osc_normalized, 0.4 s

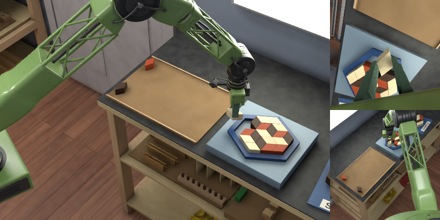R 913 -225 107, -1 0 -100, 51 86 0, 31. Base. Camera 39 -1288 1485, 34 62 -70, 85 -52 -4

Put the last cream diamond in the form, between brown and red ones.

[0.137, -0.241, -0.030, -0.004, -0.004, -0.211, 0.59, 0.000, 0.000, 0.000]
